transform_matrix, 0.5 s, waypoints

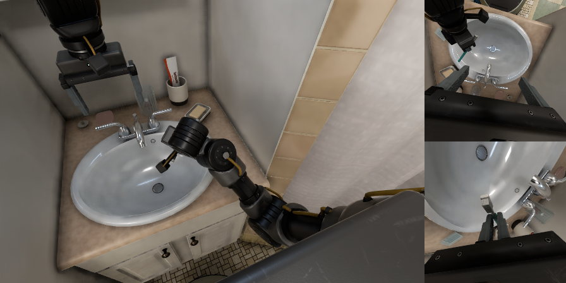R 547 -88 95, 59 3 -81, 56 71 43, 10. L 551 42 311, 0 0 -100, 0 100 0, 110. Head -22 50. Camera 121 -29 616, 60 -24 -77, -37 -93 0
right matrix: -0.585 0.560 0.586 0.547 0.706 0.708 0.027 -0.088 -0.400 0.430 -0.810 0.095; gripper: 0.010
left matrix: -1.000 0.000 0.001 0.551 0.000 1.000 0.000 0.042 -0.001 0.000 -1.000 0.311; gripper: 0.110
head: -0.384 0.873

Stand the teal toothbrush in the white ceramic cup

right matrix: -0.199 0.783 0.589 0.680 0.979 0.180 0.091 -0.120 -0.035 0.595 -0.803 0.145; gripper: 0.000
left matrix: -1.000 0.000 0.000 0.552 0.000 1.000 0.000 0.041 0.000 0.000 -1.000 0.311
